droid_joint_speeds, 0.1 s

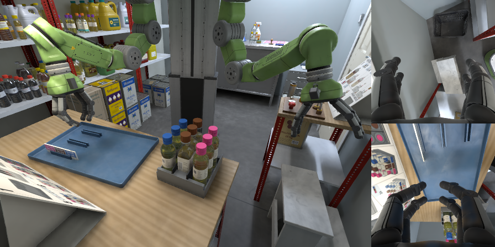R joints 16 -9 57 69 74 -150 -112, 503 -269 170, 11 17 -98, -95 30 -5, 26, tips 18 -21 147, 18 21 147, -18 21 147, -18 -21 147. L joints 40 -10 33 103 137 125 155, 421 484 172, 33 27 -91, -45 -80 -40, 126, tips 18 74 147, 18 -74 147, -18 -74 147, -18 74 147. Torso joints 814. Base. Camera 942 193 472, -83 -19 -52, -22 98 -1

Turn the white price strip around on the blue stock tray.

[0.35, 0.66, -0.76, -0.20, -0.33, 0.23, -0.97, 0.80, 0.000, 0.000, 0.000, 0.000, 0.000, 0.000, 0.000, 0.000, 0.000, 0.000, 0.000, 0.000, 0.00, 0.00, 0.00, 0.00, 0.00, 0.00, 0.00, 0.00, 0.000, 0.000, 0.000, 0.000, 0.000, 0.000, 0.000, 0.000, 0.000, 0.000, 0.000, 0.000, 0.000, 0.000, 0.000, 0.00]
